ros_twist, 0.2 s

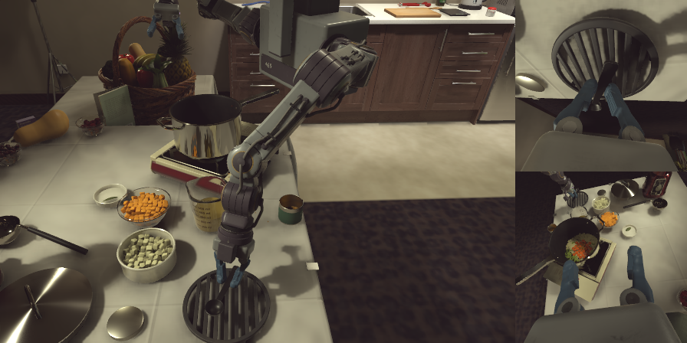R 341 -245 389, 41 70 -59, 89 -45 9, 72. L 501 394 65, 29 18 -94, -59 81 -2, 12. Base. Camera 719 828 669, -45 -68 -57, -84 54 1

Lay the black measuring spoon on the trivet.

right_twist: {linear: {x: 0.000, y: 0.000, z: 0.000}, angular: {x: 0.00, y: 0.00, z: 0.00}}
right_gripper: {position: 0.072}
left_twist: {linear: {x: 0.008, y: 0.008, z: -0.066}, angular: {x: 0.00, y: 0.00, z: 0.00}}
left_gripper: {position: 0.000}
cmd_vel: {linear: {x: 0.000, y: 0.000}, angular: {z: 0.00}}
